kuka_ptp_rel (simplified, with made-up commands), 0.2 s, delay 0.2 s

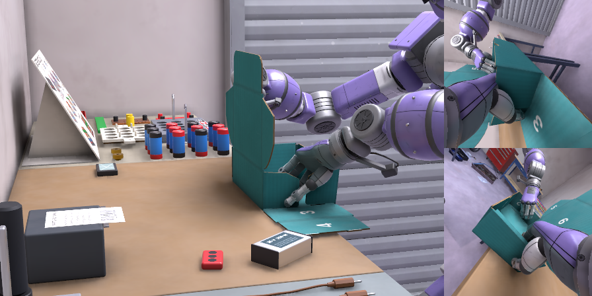R joints 82 38 -34 96 86 -81 -59, 556 -123 857, 26 11 -96, -4 99 10, 12, tips 15 35 122, 21 63 125, 4 62 125, -12 61 121. L joints 115 58 -97 121 49 -30 -21, 545 97 840, 69 1 -73, -2 100 -1, 0, tips 13 -33 125, 22 -44 123, 4 -47 122, -12 -49 121. Torso joints 311. Base. Camera 945 1240 1197, -22 -95 -21, -97 23 -1

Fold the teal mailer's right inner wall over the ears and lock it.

R: PTP_REL {A1 -0.37, A2 0.07, A3 0.49, A4 -0.41, A5 0.71, A6 0.21, A7 -0.59}
R: GRIP(0.3)
R: SET_thumb({thumb_x -0.3, thumb_y 1.8, thumb_z -0.8})
R: SET_index({index_x -0.4, index_y -2.0, index_z -0.7})
R: SET_middle({middle_x -0.1, middle_y -2.1, middle_z 0.0})
R: SET_ring({ring_x 0.9, ring_y -0.9, ring_z -0.3})
